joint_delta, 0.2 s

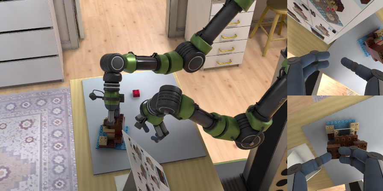R joints -16 36 74 34 -88 125, 668 6 155, 0 0 -100, -25 -97 0, 14, tips 0 -16 129, 12 16 131, -12 16 131. L joints -3 15 115 30 -100 143, 545 140 188, 0 0 -100, 59 -81 0, 23, tips 0 21 129, 12 -19 130, -12 -20 130. Torso joints 692. Base. Camera 733 989 1200, -14 -72 -68, -98 19 0

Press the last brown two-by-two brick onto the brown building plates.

R502500500501499499486t500509495i500493497m500492496 L498500498499502501501t500500500i500501500m500500500 B500500500
